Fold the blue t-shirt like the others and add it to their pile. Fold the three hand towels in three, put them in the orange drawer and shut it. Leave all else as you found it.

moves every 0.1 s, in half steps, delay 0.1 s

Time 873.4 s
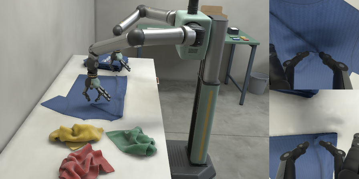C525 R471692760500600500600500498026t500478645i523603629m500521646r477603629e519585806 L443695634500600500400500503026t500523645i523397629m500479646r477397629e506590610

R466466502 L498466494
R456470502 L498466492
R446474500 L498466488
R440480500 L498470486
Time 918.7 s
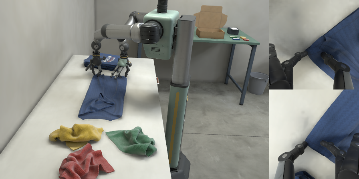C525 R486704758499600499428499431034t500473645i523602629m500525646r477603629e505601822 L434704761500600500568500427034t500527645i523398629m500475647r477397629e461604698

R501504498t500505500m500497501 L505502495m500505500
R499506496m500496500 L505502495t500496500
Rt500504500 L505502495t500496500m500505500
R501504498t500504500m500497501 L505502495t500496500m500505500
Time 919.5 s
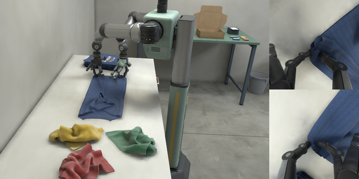C525 R484704757499600499428499431018t500482645i523602629m500517645r477603629e503600820 L436704759500600500568500427017t500520644i523398629m500485647r477397629e459602695

R501504496m500497501 L503502495t500497501m500505500
Rt500505500m500497501 Lt500496501m500505500
R502504499t500505500 Lt500495500m500505500
Rt500505500m500497501 L503504497t500495500m500506500
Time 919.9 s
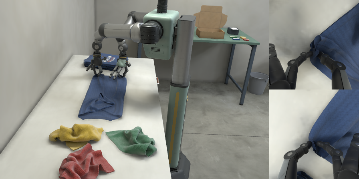C525 R484704757499600499427499431011t500486645i523602629m500514646r477603629e502600820 L436704759500600500568500427010t500517645i523398629m500490647r477397629e458602695

Rt500505500m500497501 Lt500494500m500506500
Rt500506500m500502501 Lt500499500m500507499
Rt500506500 Lm500508499
Rt500507499 Lt500489495i500502502m500518491r500503502
Rt500507499 Lt500479490i500506505m500531481r500506505
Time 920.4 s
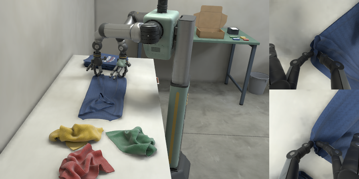C525 R484704757499600499428499431005t500491646i523602629m500514646r477603629e502600820 L436704759500600500568500427004t500515646i523398629m500494648r477397629e458602694

Rt500506497m500495498r500499501 Lt500471484m500539470r500506505
Rt500515492i500497502m500479491r500495505 Li500506505r500506505
Rt500523485i500494505m500467481r500494505 Li500506505r500506505
Rt500525484i500494505m500464479r500494505 Li500506505r500507505
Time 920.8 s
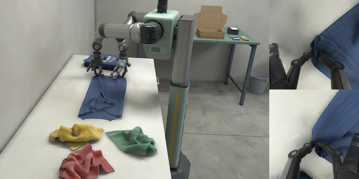C525 R484704757499600499428499431001t500495645i523602630m500513645r477602630e502600820 L436704759500600500568500427001t500514645i523403634m500496647r477403634e458602694

Ri500494505r500494505 Li500507505r500507504
R501502498i500494505r500494505 Lr500507504
R501496496500498500500i500493505r500493505 L501498496r500507504
R501490496i500493505r500494504 L502490493500502500500i500502501r500507504
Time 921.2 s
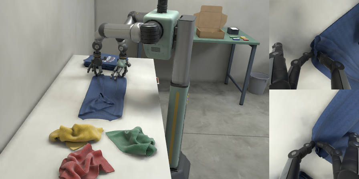C525 R484704757500600500428499431000t500495645i523595636m500512644r477595635e502600820 L436704759500600500568500427001t500514645i523410639m500496647r477411639e458602694

R502480493500496500500i500496503 L502482491500506500500i500502501r500507504
R502470491500492500500i500496503r500495503 L501470489500508500500i500503502r500507503
R503462489500490500500i500498501r500495503 L501460489502508499500i500504502r500505503
R502456487502490499500i500499500r500495503 L501456487502510499500
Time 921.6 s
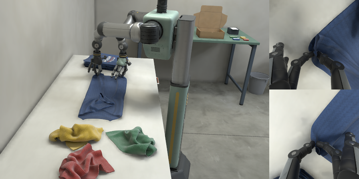C525 R484700756500600499430499429000t500495645i523589640m500512644r477589640e502598820 L436701758500600500566500424001t500514645i523413641m500496647r477419643e456599692

R502452487502488499500i500501499r500496502 L500452485500512500500i500501501
R503450489500486500500i500498501e491454492 L501450487500512500500i500502501
R504450491500486500500i500496502r500497501e491440490 L499448490500514500500
R504448491499486498500r500497501e495444491 L499448490500514500500i500499499
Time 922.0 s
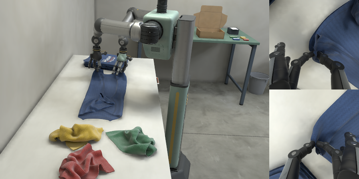C525 R484690754499600500437499422000t500495645i523587641m500512644r477583643e500591819 L435691756500600501559500419001t500514645i523415642m500496647r477422645e452592688

R503448489499484498500i500496502r500497501 L501448489500516500500i500500499
R503448489500484500500i500496502r500496502e503452497 L501448489500516500500i500501500
R504448491500486500500r500497501e504442491 L499446490499516498500i500503501e501460498
R504448491500486500500i500497501e506446492 L499446490498516499500i500505502e506452500
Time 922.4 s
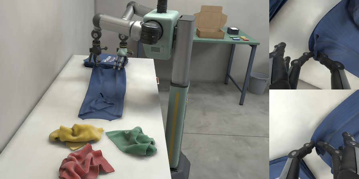C525 R485678752500600499447499415000t500495645i523582644m500512644r477579645e500576817 L435678754500600501548501412001t500514645i523418643m500496647r477422645e450581684

R504446493500484500500i500498501 L500446492500516500500r500500499e508448500
R504448493500484500500i500498501 L502448493500514500500e507456496
R502448493500484500500i500498501e515454494 L500446494500516500500
R502446493500484500500e518444491 L500446494500516500500
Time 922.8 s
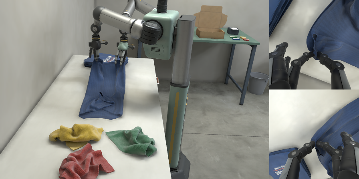C525 R485667751499600499458499409000t500495645i523579645m500512644r477577645e503566816 L434667753500600500537500407001t500514645i523422645m500496647r477423645e452571683

R502448493499484498500e519450493 L500448494500516500500e514460498
R500448494499484498500 L502448493500518500500e516452499
R501446496500482500500 L503446495500518500500r500500501e516456499
R503448495500482500500 L503448495500518500500
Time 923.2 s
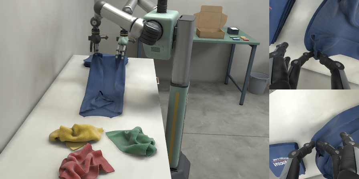C525 R485657750500600499468499405000t500495645i523578645m500512644r477577645e507558815 L434657752500600500527500404001t500514645i523422645m500496647r477422645e454563682

R502450493500484500500 L501448496500516500500
R500454494500486500500 L500454494499516498500r500501500
R501460496502486499500 L501460496499514498500
R501468496502488499500 L503466495500510500500
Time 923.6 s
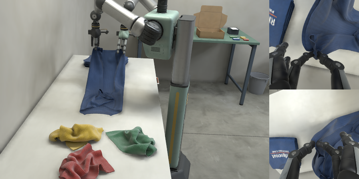C525 R486647750500600499480499402000t500495645i523578645m500512644r477577645e511552815 L434647751500600500514500401001t500514645i523422645m500496647r477422645e456556681

R501476498500492500500 L503474497500508500500
R501482498500496500500 L501482498500506500500
R501488498500498500500 L501490498
hold
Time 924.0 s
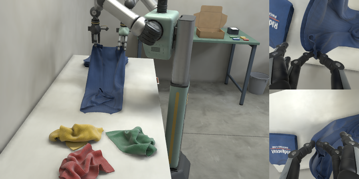C525 R486641750500600500486500401000t500495645i523578645m500512644r477577645e513549815 L434641751501600500508500400001t500514645i523422645m500496647r477423645e458553680

hold
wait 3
R503500497
hold
hold
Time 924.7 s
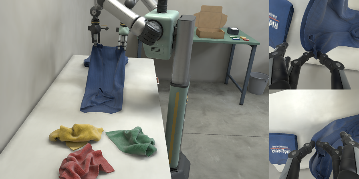C525 R486641750500600499487499401000t500495645i523578645m500512644r477577645e514549815 L434641751501600500508500400001t500514645i523422645m500496647r477423645e458553680

hold
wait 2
B499503500
B497512500
B494525500
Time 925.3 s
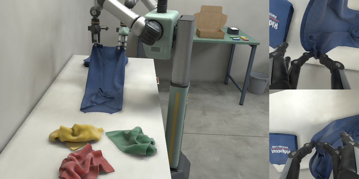C525 R486641749500600499487499401000t500495645i523578645m500512644r477577645e514549815 L434641751501600500508500400001t500514645i523422645m500496647r477423645e458553680

B491537500
B488547500
B486555501
B484560501
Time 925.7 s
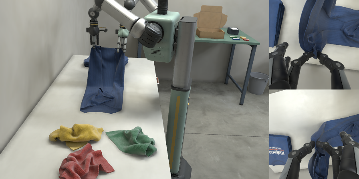C525 R485641731500600500487500401000t500495645i523578645m500512644r477577645e512548799 L433641732501600500508500400001t500514645i523422645m500496647r477422645e457553664

B484560500
B485558500
B486554500
B488546500
